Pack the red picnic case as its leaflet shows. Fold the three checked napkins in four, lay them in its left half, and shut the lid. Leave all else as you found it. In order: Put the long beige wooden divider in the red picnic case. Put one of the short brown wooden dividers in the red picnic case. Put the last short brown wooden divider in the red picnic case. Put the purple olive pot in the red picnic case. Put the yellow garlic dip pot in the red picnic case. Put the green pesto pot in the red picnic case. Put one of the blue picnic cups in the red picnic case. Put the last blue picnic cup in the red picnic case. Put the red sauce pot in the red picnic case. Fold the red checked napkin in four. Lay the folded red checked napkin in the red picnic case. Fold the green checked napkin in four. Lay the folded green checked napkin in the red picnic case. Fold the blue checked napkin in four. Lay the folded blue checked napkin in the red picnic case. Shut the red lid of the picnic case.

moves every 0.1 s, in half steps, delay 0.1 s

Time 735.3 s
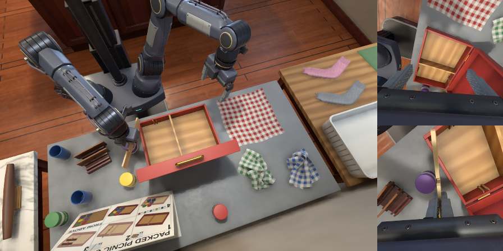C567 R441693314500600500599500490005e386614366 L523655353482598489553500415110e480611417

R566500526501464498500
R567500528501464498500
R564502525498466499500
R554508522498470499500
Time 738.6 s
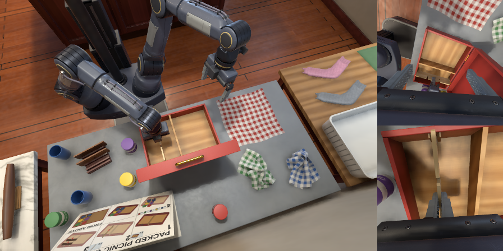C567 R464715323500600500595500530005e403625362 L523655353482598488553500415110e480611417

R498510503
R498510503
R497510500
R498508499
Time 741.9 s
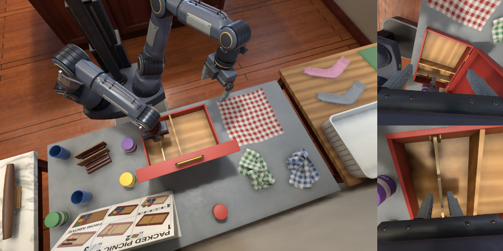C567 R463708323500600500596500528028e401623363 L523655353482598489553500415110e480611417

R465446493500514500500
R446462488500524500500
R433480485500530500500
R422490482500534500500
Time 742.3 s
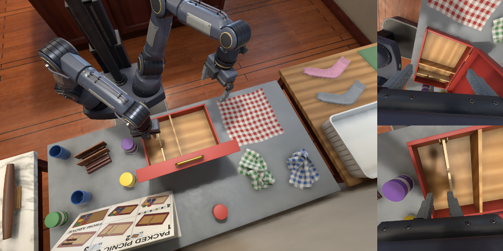C567 R453699320500600500599500513028e392617364 L523655353482598489553500415110e480611417

R419494480500536500500
R418496481500536500500
R418498481500536500500
R418498481500538500500
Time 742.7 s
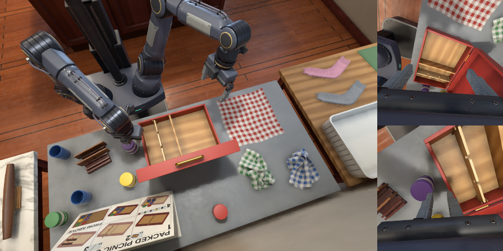C567 R436699315500600500599500486028e382612366 L523655353482598489553500415110e481611417

R416496480500538500500
R419496480499536502500e466488511
R416496480499536502500e467490510
R418496481500536500500
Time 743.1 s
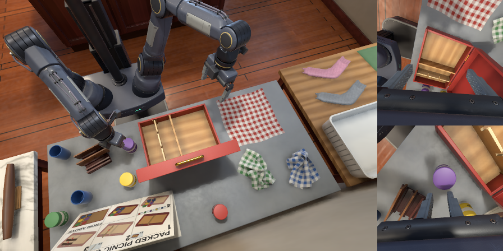C567 R418698311500600500591500459028e373609368 L523655353482598489553500415110e481611417

R418498481500536500500
R419498480500536500500
R421496481500536500500
R416496480502538501500
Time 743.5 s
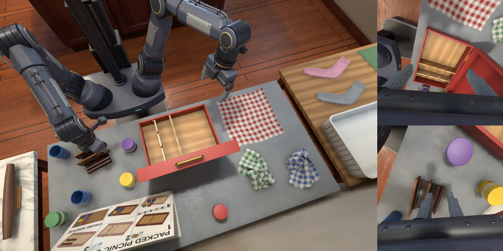C567 R401698306501600500576499436028e364608368 L523655353482598489553500415110e481611417

R418498481502538501500
R427504483499534502500
R433510485499530502500
R446522488500522500500
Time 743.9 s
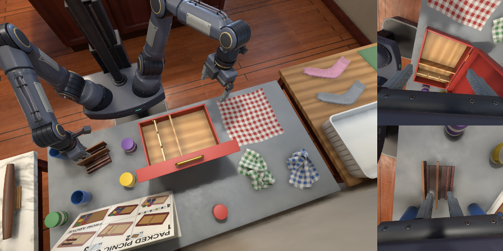C567 R385699302500600500557500418028e358607368 L523655353482598489553500415110e481611417

R463536492500516500500
R481548495
R493556499
R499556502
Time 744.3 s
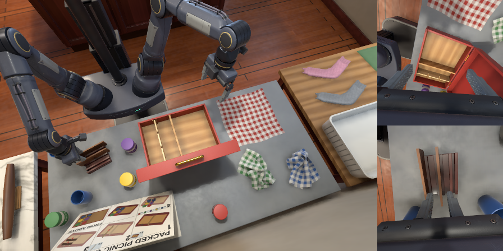C567 R380709300500600500551500414028e361609364 L523655353482598488553500415110e481611417

R499550502
R499542502
R499532502
R499522502
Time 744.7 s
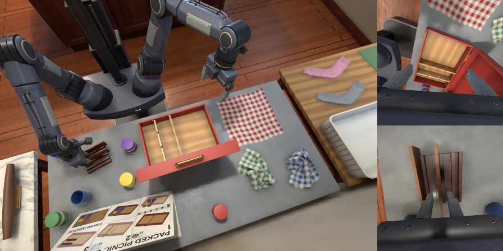C567 R380718300500600500551500414028e365610359 L523655353482598488553500415110e480611417

R499516502498502499500
R499508502
R499502502500500500500
hold
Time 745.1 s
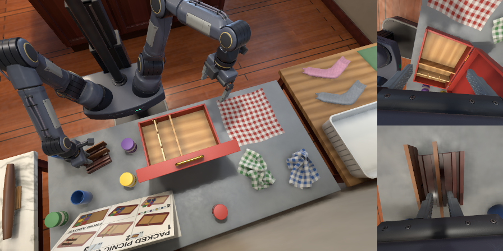C567 R380721301500600500551500414028e366611358 L523655353482598488553500415110e480611417

hold
R499498502500500500472
hold
hold
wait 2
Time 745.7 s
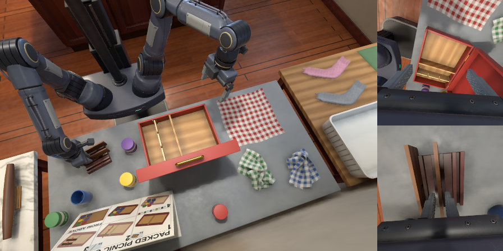C567 R380721301500600500551500414006e366611358 L523655353482598489553500415110e481611417

hold
hold
hold
R497494500
R497486500
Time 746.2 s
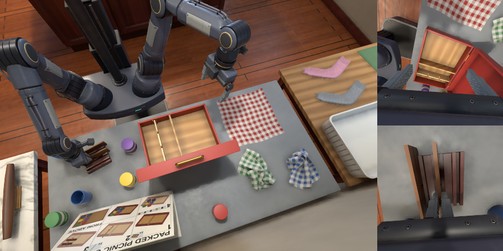C567 R380720300500600500551500414005e366611358 L523655353482598489553500415110e480611417

R499476502
R499468502e494494518
R499456502e490492523
R499448502
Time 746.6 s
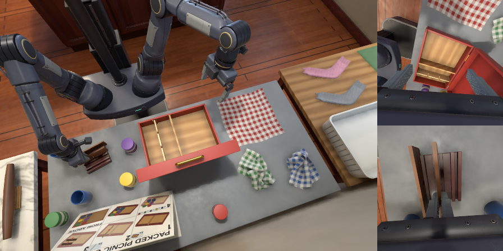C567 R380714300500600500551500414005e364609362 L523655353482598489553500415110e481611417

R499438502
R500434503
R510434503
R522442505500502500500
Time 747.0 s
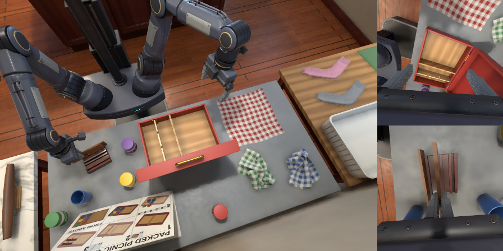C567 R381700301500600500551500414005e358607368 L523655353482598489553500415110e481611417

R542458508500504500500
R561472510500506500500
R580486512500506500500
R591496513500506500500
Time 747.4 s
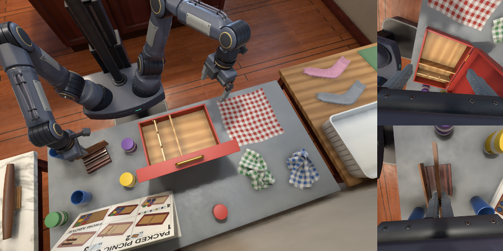C567 R393693302500600500547500412005e363607370 L523655353482598489553500415110e481611417

R596500514500508500500
R596500514500508497500
R597500515500508497500
R597500515500508500500
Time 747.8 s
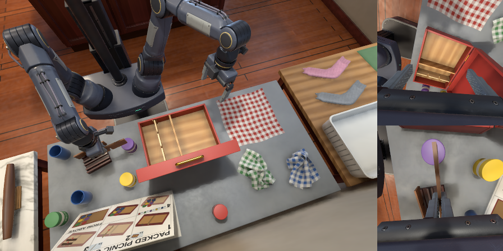C567 R414694305500600500542500409005e377610369 L523655353482598489553500415110e480611417

R596500514500508500500
R594500513500508497500e567524502
R596500514500508497500
R594500513498508499500
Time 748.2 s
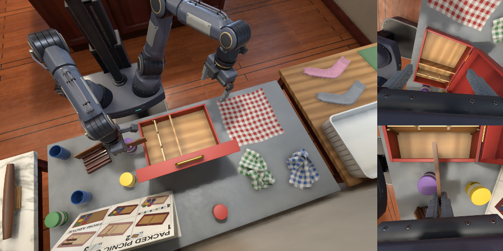C567 R436694308500600500537500407005e391615370 L523655353482598489553500415110e480611417

R596502514500508500500
R589504514501508498500
R575510511500506497500
R561516510498504499500
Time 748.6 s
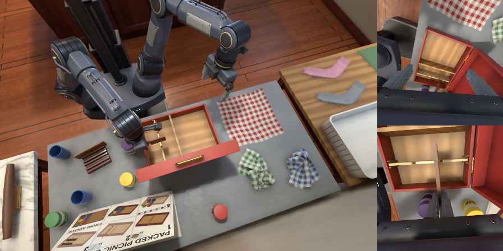C567 R455695311500600500531500405005e403623368 L523655353482598488553500415110e480611417

R539526505498504499500
R520532503
R506534502
R500532503
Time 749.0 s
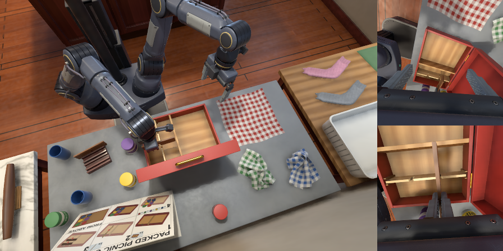C567 R461702312500600500530500405005e408627368 L523655353482598488553500415110e480611417

R499522502
R497514500
hold
hold
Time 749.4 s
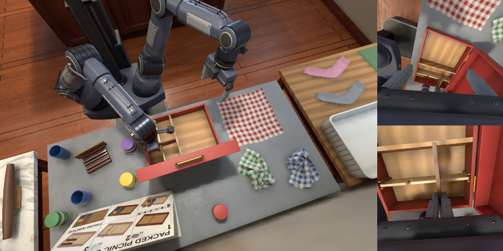C567 R461706312500600499530499405005e409628368 L523655353482598488553500415110e480611417

hold
R499500502
R499502502
R499504502502500501500
R499508502
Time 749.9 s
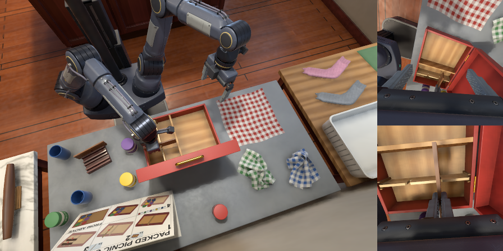C567 R462707312500600500530500405005e409628367 L523655354482598488553500415110e480611417

R499510502
R496510502
R496508502
R499508502
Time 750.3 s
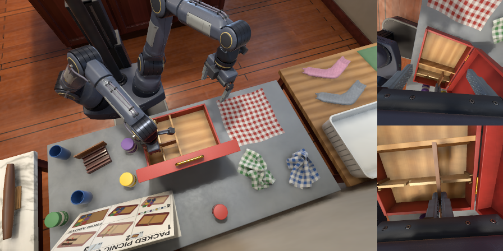C567 R461709312500600500530500405005e410629367 L523655353482598489553500415110e480611417

R499510502
R499510502
R497508500
R497508500
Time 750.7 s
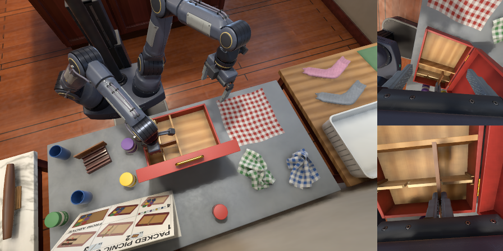C567 R461711312499600500530500405005e411629367 L523655353482598488553500415110e480611417

R499510502
R499510502
R497510500
R496510502
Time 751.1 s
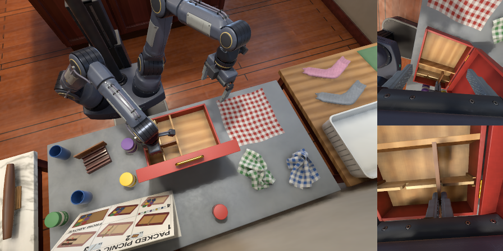C567 R462714312500600500530500405005e411630366 L523655353482598488553500415110e480611417

R498510503
R499508502
R499508502
R497510500
